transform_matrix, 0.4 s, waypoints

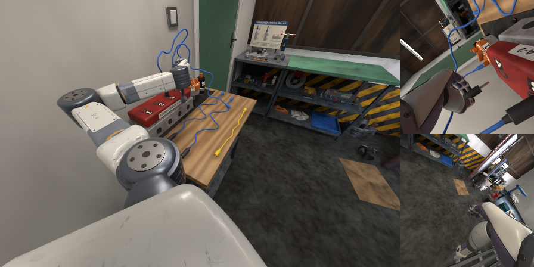R 574 -116 138, 0 0 -100, 100 0 0, 96, tips 15 -12 123, 21 106 124, 4 106 125, -13 107 122, -28 104 102. L 286 787 241, -31 94 -13, -95 -30 5, 15, tips 16 -32 124, 20 -62 126, 3 -61 126, -13 -54 121, -27 -56 109. Base. Head 64 43. Camera 86 74 482, 32 65 -69, 90 -44 0
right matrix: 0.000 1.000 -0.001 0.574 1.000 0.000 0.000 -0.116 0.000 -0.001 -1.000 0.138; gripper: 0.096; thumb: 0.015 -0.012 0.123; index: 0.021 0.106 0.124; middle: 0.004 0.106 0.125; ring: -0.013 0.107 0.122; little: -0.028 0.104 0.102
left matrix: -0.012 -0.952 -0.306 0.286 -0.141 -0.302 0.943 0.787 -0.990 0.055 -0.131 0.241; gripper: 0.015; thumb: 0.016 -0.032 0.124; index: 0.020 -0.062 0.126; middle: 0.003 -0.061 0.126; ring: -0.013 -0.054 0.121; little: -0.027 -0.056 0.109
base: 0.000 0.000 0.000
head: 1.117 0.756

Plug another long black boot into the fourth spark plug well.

left matrix: -0.014 -0.953 -0.302 0.286 -0.145 -0.297 0.944 0.787 -0.989 0.057 -0.134 0.236; gripper: 0.000; thumb: 0.018 -0.056 0.115; index: 0.020 -0.048 0.121; middle: 0.004 -0.051 0.122; ring: -0.012 -0.053 0.120
